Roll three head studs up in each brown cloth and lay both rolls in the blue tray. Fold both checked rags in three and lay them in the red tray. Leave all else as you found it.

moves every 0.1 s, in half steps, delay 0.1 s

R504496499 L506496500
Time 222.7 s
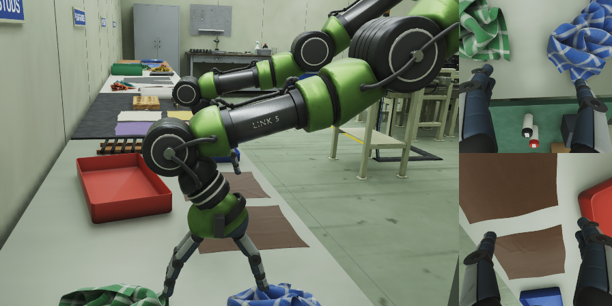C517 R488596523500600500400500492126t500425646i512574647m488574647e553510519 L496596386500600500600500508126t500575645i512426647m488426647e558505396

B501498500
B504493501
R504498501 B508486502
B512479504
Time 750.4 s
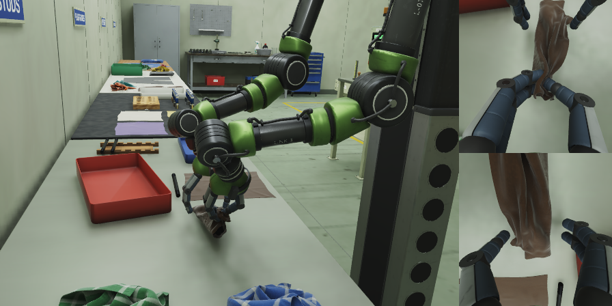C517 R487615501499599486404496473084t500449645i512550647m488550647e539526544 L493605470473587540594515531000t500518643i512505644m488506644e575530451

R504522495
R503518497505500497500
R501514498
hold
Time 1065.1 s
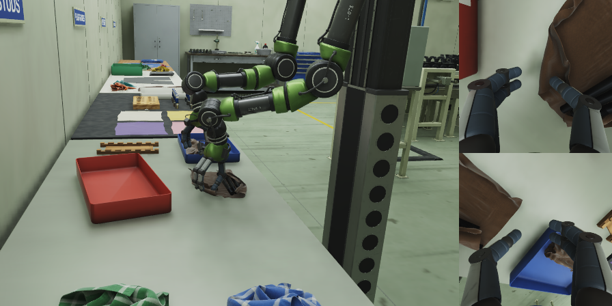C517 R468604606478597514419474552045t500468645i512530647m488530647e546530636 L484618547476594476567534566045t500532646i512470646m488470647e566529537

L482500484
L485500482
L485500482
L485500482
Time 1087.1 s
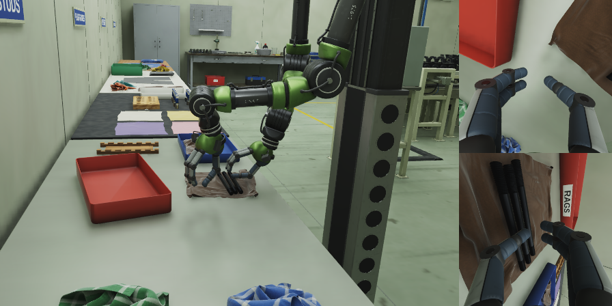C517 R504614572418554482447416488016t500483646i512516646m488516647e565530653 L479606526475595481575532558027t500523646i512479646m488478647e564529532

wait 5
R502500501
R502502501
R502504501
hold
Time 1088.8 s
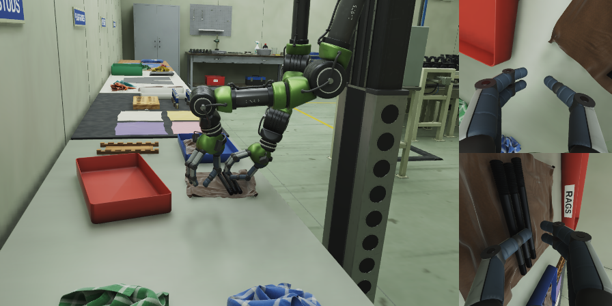C517 R502615571418554482447416488014t500485645i512516646m488516647e564531651 L480606525475595481575531558027t500523646i512479646m488478647e565529532

R480502498t500495501
R480502498t500494502
R480502498
R480502498t500493502
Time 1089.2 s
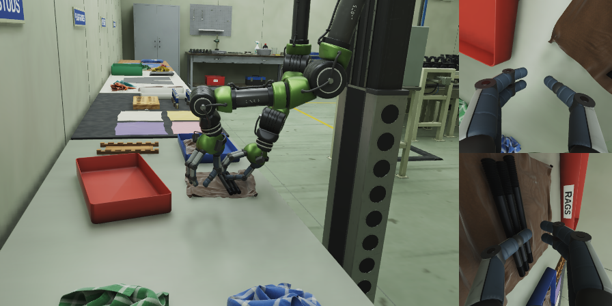C517 R499615570418555482447416488014t500485645i512516646m488516647e564531649 L480606525475595481575531558027t500523646i512479646m488478647e565529532

R478502497t500493502
R478504497t500492502
R480502498
R480502498t500492502
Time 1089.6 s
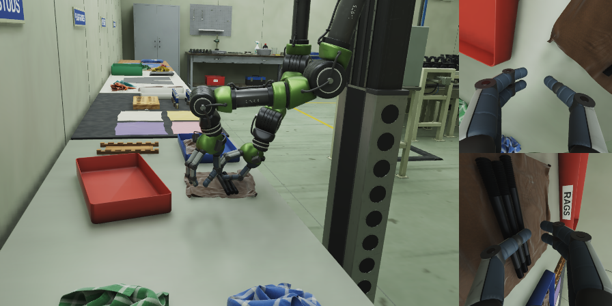C517 R496615570418555482446416488015t500484645i512516646m488516647e564531648 L480606525475595481575531558027t500523646i512479646m488478647e565529532

R478502497
R478502497
R477502499t500493502
R477502499
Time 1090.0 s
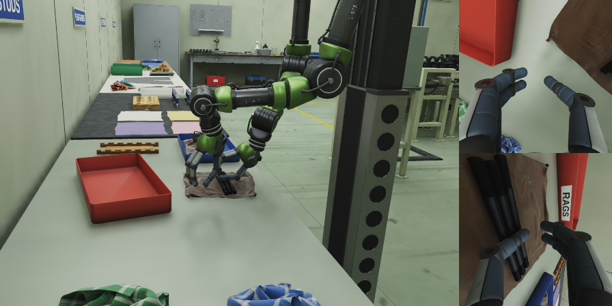C517 R492615569419555482446417488017t500482646i512516646m488516647e563531646 L480606525475595481575531558027t500523646i512479646m488478647e565529532

R479504499
R479504499t500495501
R481502500
R480502498
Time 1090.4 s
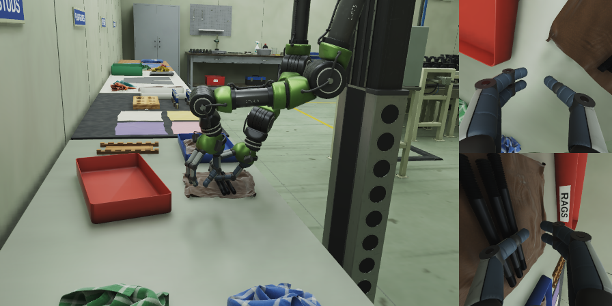C517 R489614568418555482446416488018t500481646i512516646m488516647e562531644 L480606525475595481575531558027t500523646i512479646m488478647e565529532

Rt500496501
hold
Rt500497501
R499502502
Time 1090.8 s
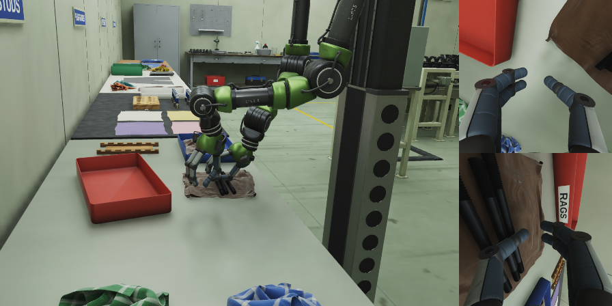C517 R487614568418555482446416488018t500481646i512516646m488516647e562531643 L480606525475595481575531558027t500523646i512479646m488478647e565529532

Rt500498501
hold
Rt500494500i500505500m500504500
R499494502t500491500i500506500m500506500 L499502508503502499500
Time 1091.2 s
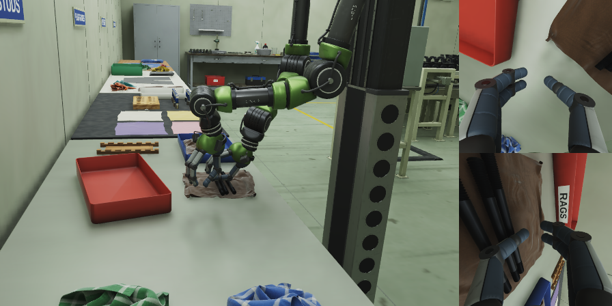C517 R487614568418555482446416488018t500481646i512516646m488516647e562531643 L480606525475595481575531558027t500523646i512479646m488478647e565529532

R501486503t500491500m500505500 L500504519504504495500
R501478503t500492500 L498508533507508492500
R503472503501502498500 L496510543508512488500
R497474508502506486500t500501500 L496512545509512486500
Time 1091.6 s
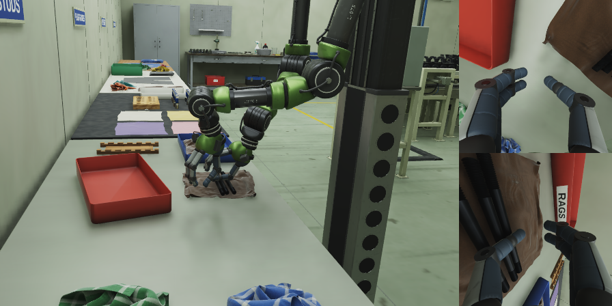C517 R487612568418555482447416488032t500472646i512522647m488522647e562531644 L480607528477596484578528557027t500523646i512479646m488478647e562528532

R491478516504510474500t500504500 L496512543509512486500
R481484525506512464500t500505500 L498514539508510490500
R475488536505514460500 L497512535507508492500
R470490545506514458500 L498512531506506494500
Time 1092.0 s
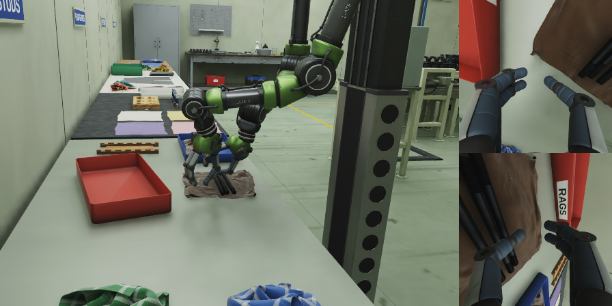C517 R486610570424563486438423489030t500475646i512522647m488522647e562531643 L479609534483598488582521553027t500523646i512479646m488478647e557527533

R466492552506514458500 L499510529506506496500
R464492551506514458500 L499512527504506495500
R464494551504514457500 L499512527504504495500
R466496546504514457500 L498510525504504495500
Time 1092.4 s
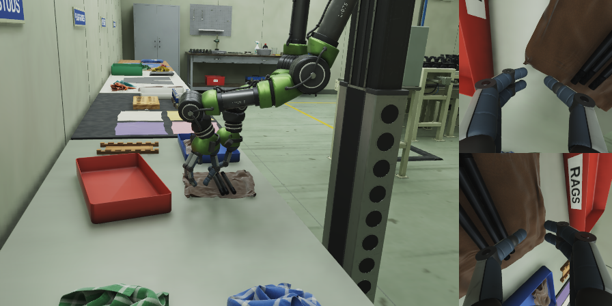C517 R481609577439579494421439492028t500477646i512522647m488522647e559531639 L479611539485599492585517551027t500523646i512479646m488478647e554526534

R467500542502512456500 L499510523504504495500
R471508537500512456500 L500510519506506496500
R470514532500510456500 L499510516506506496500
R471520530498510455500 L498508512506506496500
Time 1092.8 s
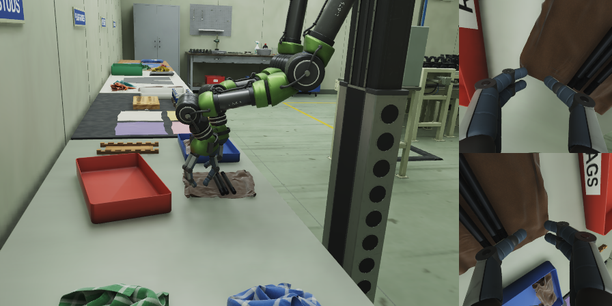C517 R476609584459591498409459498028t500477646i512522647m488522647e551530634 L478613543488599494586513549027t500523646i512479646m488478647e551525535

R472524529498508455500 L499508510504504495500
R477522524498508461500 L500506506504504495500
R481518519499506470500 L501506504
R490510511500504481500
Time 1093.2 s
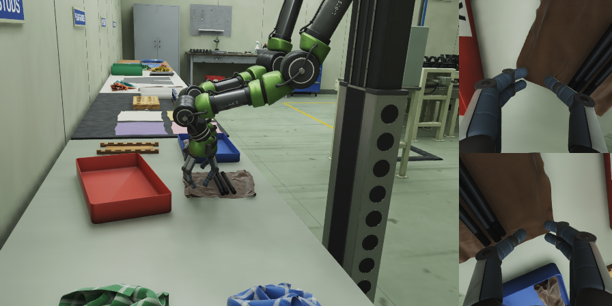C517 R472613589482598498402482502028t500477646i512522647m488522647e537527628 L478614544491600497588510547027t500523646i512479646m488478647e547523535

L502500501
R501500503 L502498501
hold
hold
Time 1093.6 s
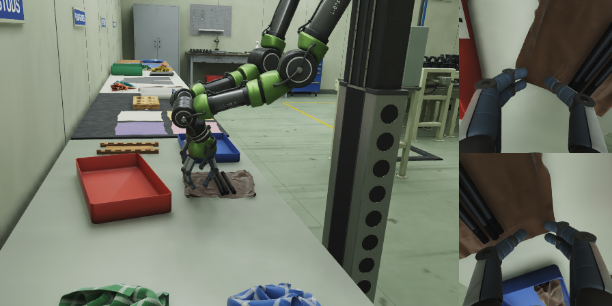C517 R471615590490600499401490504028t500477646i512522647m488522647e531525627 L477615545492600498588508546027t500523646i512479646m488478647e546523535

hold
hold
hold
B503500500
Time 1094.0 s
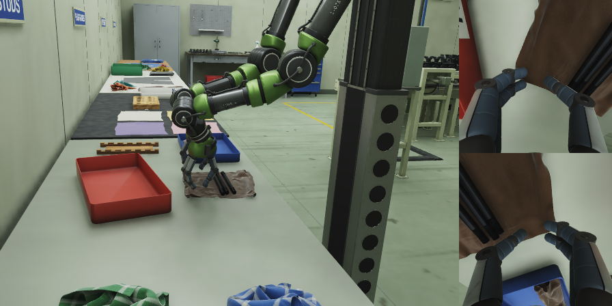C517 R470615590490600499401490504028t500477646i512522647m488522647e531525627 L477615545492600498588508546027t500523646i512479646m488478647e546523535

B512500500
B520500500
B522500500
B514500500
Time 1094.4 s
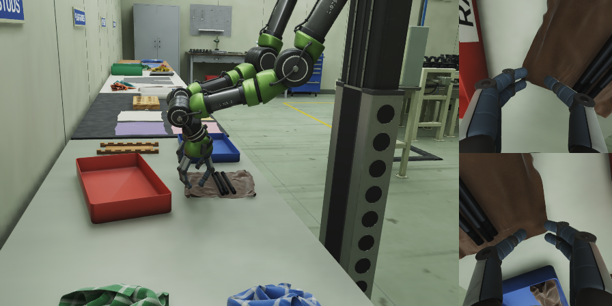C517 R464615589490599499401490504028t500477646i512522647m488522647e524525625 L471615543491600498588509546027t500523646i512479646m488478647e539522534

hold
hold
hold
hold
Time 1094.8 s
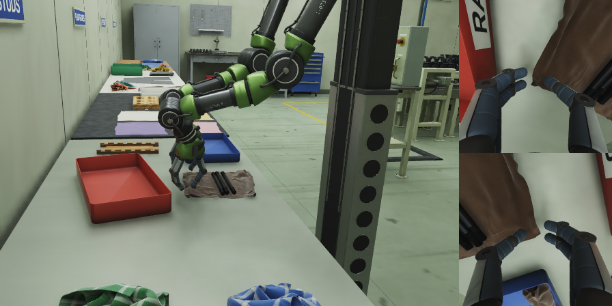C517 R463614588490599499401490504028t500477646i512522647m488522647e524525625 L470614543491600498588509546027t500523646i512479646m488478647e539523533

hold
hold
hold
hold
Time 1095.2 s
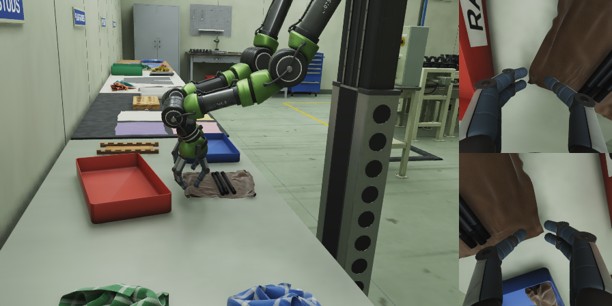C517 R463615588490600499401490504028t500477646i512522647m488522647e523525625 L470615543492600498588508546027t500523646i512479646m488478647e538522533

hold
hold
hold
hold
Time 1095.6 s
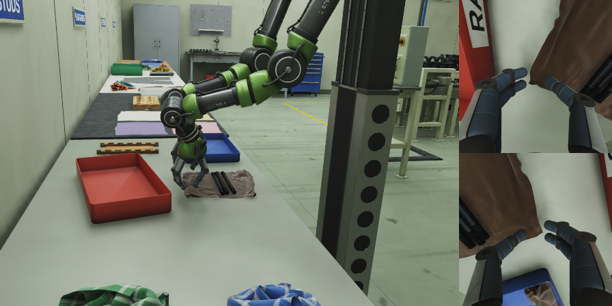C517 R463615588490600499401490504028t500477646i512522647m488522647e523525625 L470615543491600498588509546027t500523646i512479646m488478647e539523533

hold
R498508499501500496500t500499500i500501500m500501500 L498508499501500496500t500502500i500498501m500499500
R498514499501500492500 L498514499503500492500m500498500
R498520499502500488500i500501500m500501500 L498520499504500489500i500498500
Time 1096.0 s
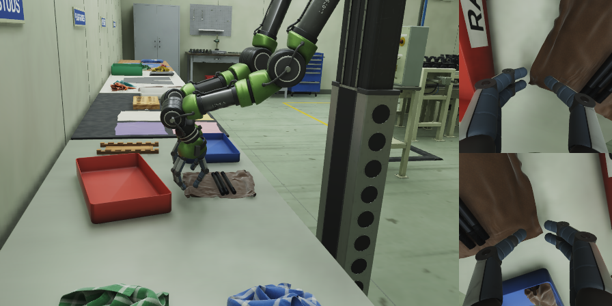C517 R463616588492600499400492504029t500476646i512523647m488523647e522524624 L470616543493600498588507546029t500524646i512478647m488477647e537522533

R496522499501500485500t500499500 L498524499504500489500m500499500
R496524499502500486500 L496524499504502489500
R496522499502500486500 L496522499504502489500
hold
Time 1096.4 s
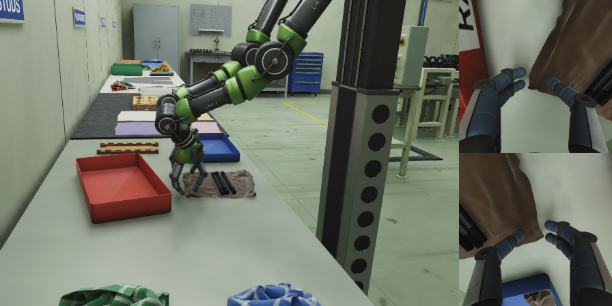C517 R462620588499600500400499504030t500475646i512523647m488523647e513520620 L469620543499600500589500546031t500525646i512477646m488476647e526516533

R500506500 L503506499502500494500
hold
hold
hold
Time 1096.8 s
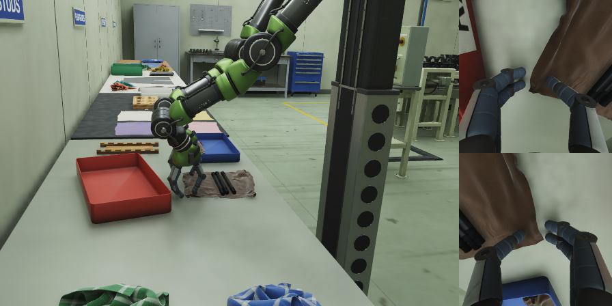C517 R462621588502600500400502504030t500475646i512523647m488523647e509518619 L469621543502600501589498546031t500525646i512477646m488476647e521512533

hold
hold
R502502501
R502504501 L504500501
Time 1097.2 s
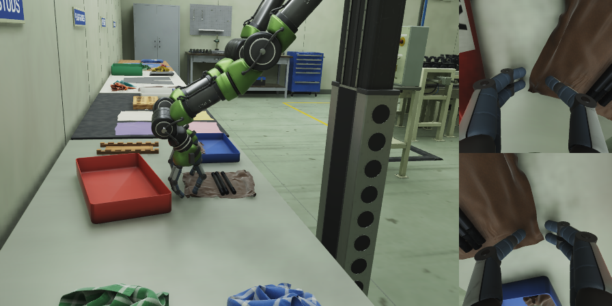C517 R462621588502600500400502504030t500475646i512523647m488523647e509518619 L469621543502600501589498546031t500525646i512477646m488477647e520512533

R504506501
R504508501m500501500 L504502501
R504506501i500501500
hold
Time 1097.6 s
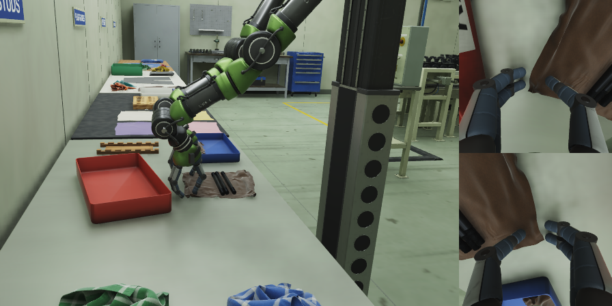C517 R462621588501600500400501504030t500475645i512523646m488523646e508517619 L469621543501600501589498546031t500524646i512477646m488477646e519511533

R504504501
Ri500501501
Rm500501501
Li500499501m500499501
Lm500498501
Rm500502501
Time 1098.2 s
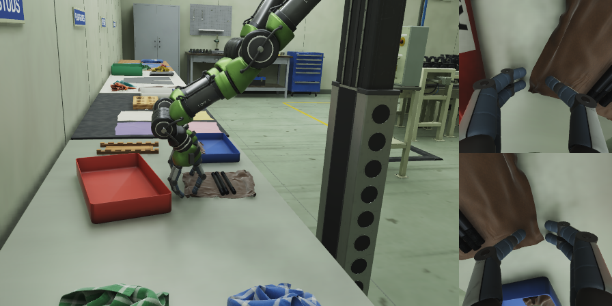C517 R462621588501600500400501504030t500475645i512523646m488523646e508517619 L469621543502600501589498546030t500525645i512477646m488477646e519510533

hold
Ri500502501
Rt500504500i500497501m500497501 Lt500496500i500503501m500503501
R506504502t500505500i500496500m500496500 L508500503t500495500i500504500m500504500
R508504501t500505500i500495500m500495500 L511500504t500495500i500505500m500505500
R513504500t500505500i500495500m500495500 L515500505t500495500i500505500m500505500
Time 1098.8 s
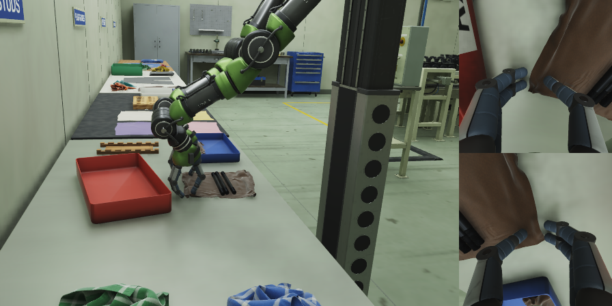C517 R462621588501600500400501504024t500479645i512521647m488521647e509517619 L469621543501600501589498546023t500520645i512480646m488480646e520511533

R515502501t500505500i500495500m500495500 L515500505t500495500i500505500m500505500
R516502501t500505500i500495500m500495500 L513500504t500495500i500505500m500504500
R514504502t500505500i500495500m500495500 L513500504t500495500i500505500m500505500
R514504502t500505500i500495500m500495500 L513502504t500495500i500505500m500504500
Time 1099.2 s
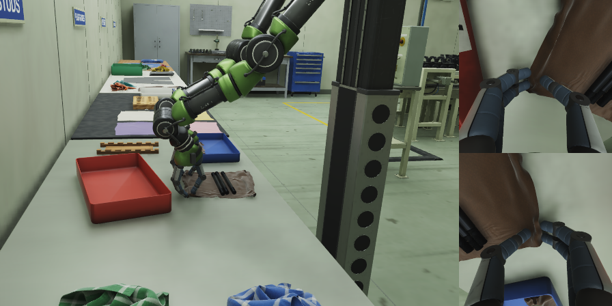C517 R463621588501600500400501504012t500486645i512515646m488515646e511519619 L470621543502600501589498546011t500514645i512486646m488485646e523514533

R512504502t500504500i500496500m500495500 L511502504t500496500i500505500m500504500
R513504500t500504500i500496500m500495500 L511502504t500496500i500505500m500504500
R513504500t500504500i500496500m500495500 L511502504t500496500i500504500m500504500
R513504500t500504500i500496500m500496500 L513502504t500496500i500504500m500504500
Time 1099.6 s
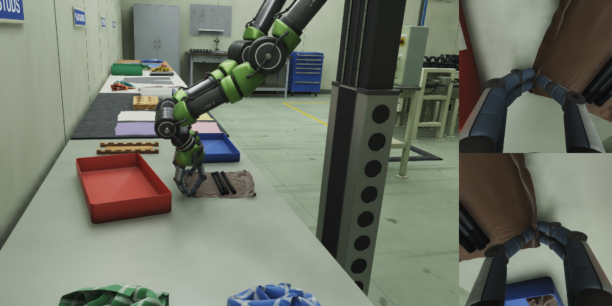C517 R464621588501600500400501504002t500491645i512510646m488509646e512519620 L471621544502600501589498546001t500509645i512491646m488490646e525515533

R513504500t500504500i500496500m500496500 L511502504t500496500i500504500m500504500
R510504501t500504500i500496500m500496500 L509502503t500496500i500504500m500504500
Ri500496500m500496500 Lt500496500i500505500m500504500
R506506502t500504500i500495500m500495500 L506504500t500496500i500505500m500505500
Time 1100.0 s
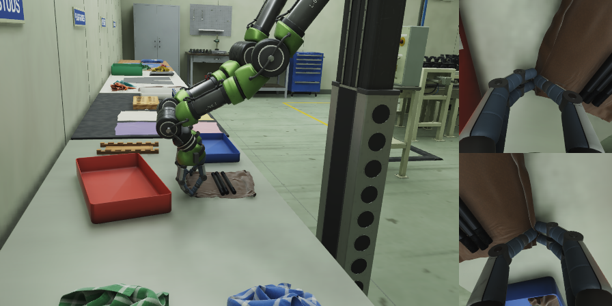C517 R465621588501600500400501504000t500494645i512507647m488507647e513520620 L472621544502600501589498546000t500506645i512493647m488493647e526516533

Rt500499500i500495500m500494500 Lt500500499i500506500m500506500
R506506502i500494500 Lt500500499i500504499m500507499
Rt500505498i500496498m500495498 L508504501t500490495i500508496m500507496
Rt500515494i500491495m500490495 L508504501t500481491i500513493m500512493
Rt500522488i500485491m500485491 Lt500475486i500518490m500517490
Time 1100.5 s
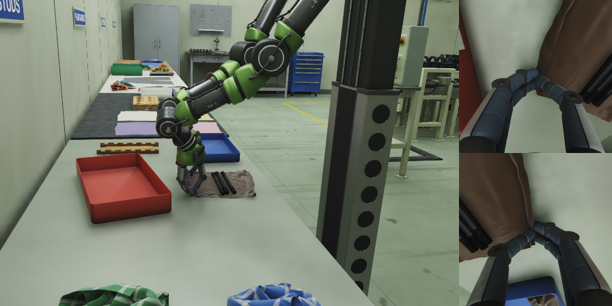C517 R465621588501600500400501504000t500492646i512504647m488504647e513520620 L472621544501600501589498546000t500507646i512496647m488496647e527516533

Rt500523486i500483490m500482490
Rt500522487i500483491
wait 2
R506500502 L506500500497500501500
R506498502499502504500 L506496500499500504500
